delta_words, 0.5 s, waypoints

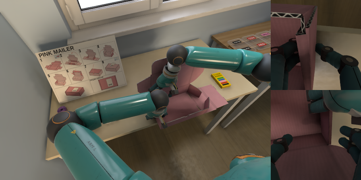R 80 541 379, -18 98 -5, -94 -18 -30, 85, tips 0 -52 146, 12 50 146, -12 50 147. L 52 629 320, 1 97 22, -95 8 -30, 5, tips 0 6 144, 12 -16 145, -12 -16 146. Base. Camera 657, -6 78 62, 100 8 0

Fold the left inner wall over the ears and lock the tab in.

R right 14 down 27 away 6 open 1t500500500i500500500m500500500 L right 0 tipaway 0 close 5t500493497i500505498m500507497 B500500500
